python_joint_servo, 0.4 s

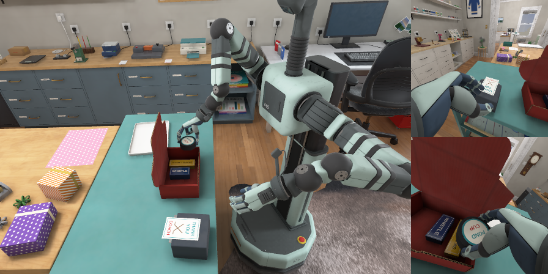R joints 141 -1 34 130 41 24 68, 475 -82 120, 24 36 -90, 82 -57 -1, 66, tips 12 3 105, 20 81 106, 5 81 105, -8 36 47. L joints 125 104 73 127 50 -1 -24, 443 330 209, 28 -69 -67, -93 -37 0, 32, tips 12 -17 105, 18 -61 105, 3 -62 105, -10 -62 102. Torso joints 721. Base. Camera 679 749 788, -26 -75 -60, -94 35 -4
right.servo_j([2.468, -0.021, 0.602, 2.265, 0.715, 0.411, 1.190])
right.gripper.move(0.066)
right.move_thumb(0.012, 0.003, 0.105)
right.move_index(0.020, 0.081, 0.106)
right.move_middle(0.005, 0.081, 0.105)
right.move_ring(-0.008, 0.036, 0.047)
left.servo_j([2.176, 1.807, 1.278, 2.215, 0.880, -0.017, -0.427])
left.gripper.move(0.032)
left.move_thumb(0.012, -0.017, 0.105)
left.move_index(0.018, -0.061, 0.105)
left.move_middle(0.003, -0.062, 0.105)
left.move_ring(-0.010, -0.062, 0.102)
torso.move(0.721)
base.move(0.000, 0.000, 0.000)

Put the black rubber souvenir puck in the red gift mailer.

right.servo_j([2.346, -0.134, 0.649, 1.938, 0.621, 0.302, 0.969])
right.gripper.move(0.051)
right.move_thumb(0.014, 0.020, 0.105)
right.move_index(0.019, 0.073, 0.107)
right.move_middle(0.005, 0.073, 0.105)
right.move_ring(-0.008, 0.035, 0.047)
left.servo_j([2.176, 1.809, 1.279, 2.216, 0.880, -0.018, -0.427])
left.move_index(0.018, -0.062, 0.106)
